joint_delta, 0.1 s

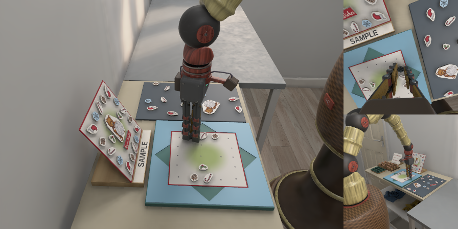R joints -18 36 31 76 1 37 31, 638 202 35, -1 1 -100, -24 -97 -1, 19. Torso joints 250. Camera 655 709 495, 6 -78 -63, -100 -8 0

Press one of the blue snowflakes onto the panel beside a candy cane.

R500499501501500498500515
